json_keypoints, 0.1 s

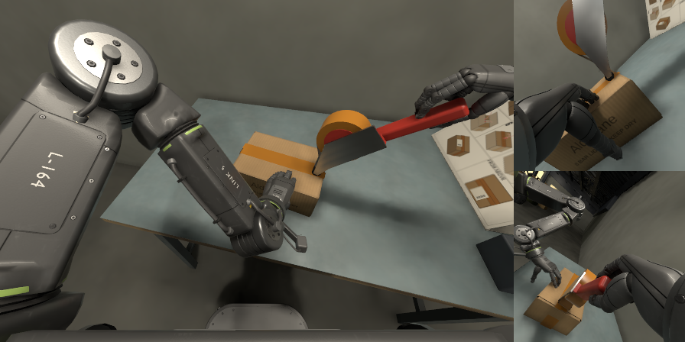R 410 -301 324, 15 44 -88, 40 79 46, 17, tips 11 24 104, 17 54 105, 4 54 105, -9 36 47, -18 35 43. L 400 -78 91, 41 -18 -90, -82 36 -44, 81, tips 13 10 103, 18 -89 104, 3 -91 105, -11 -90 102, -23 -88 85. Base. Head 0 50. Camera 128 -2 517, 64 0 -77, 0 -100 0
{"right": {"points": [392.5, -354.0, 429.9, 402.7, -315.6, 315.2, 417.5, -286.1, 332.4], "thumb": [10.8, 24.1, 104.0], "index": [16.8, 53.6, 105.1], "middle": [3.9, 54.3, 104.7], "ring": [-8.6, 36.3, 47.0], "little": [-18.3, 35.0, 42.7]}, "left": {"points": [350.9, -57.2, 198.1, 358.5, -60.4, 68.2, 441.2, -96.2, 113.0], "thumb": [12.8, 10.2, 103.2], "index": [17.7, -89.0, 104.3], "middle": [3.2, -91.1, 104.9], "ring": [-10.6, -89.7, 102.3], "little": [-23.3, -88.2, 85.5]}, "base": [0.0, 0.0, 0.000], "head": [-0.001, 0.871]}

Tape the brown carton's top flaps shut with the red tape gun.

{"right": {"points": [387.5, -366.6, 420.0, 404.4, -314.5, 312.6, 413.0, -297.7, 324.4], "thumb": [13.9, 60.6, 86.2], "index": [16.2, 32.2, 96.1], "middle": [4.3, 32.9, 93.9], "ring": [-8.9, 35.5, 46.6], "little": [-17.7, 34.2, 43.3]}, "left": {"points": [353.1, -58.1, 193.8, 360.6, -61.4, 65.3, 438.2, -94.9, 104.5], "thumb": [12.9, 10.3, 103.2], "index": [17.7, -84.3, 106.1], "middle": [4.1, -75.1, 106.9], "ring": [-10.6, -90.4, 102.5], "little": [-23.3, -88.4, 85.8]}}
